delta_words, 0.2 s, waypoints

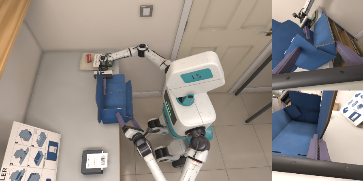R -212 1118 647, 6 25 -97, -100 0 -6, 3. L -53 1079 460, -42 32 85, 69 72 7, 114. Base. Camera 2005, 1 86 52, 100 -1 0

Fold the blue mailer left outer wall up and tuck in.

R right 1 down 1 near 1 tipaway 1 close 2 L left 3 up 1 tipaway 0 close 1 B500500500
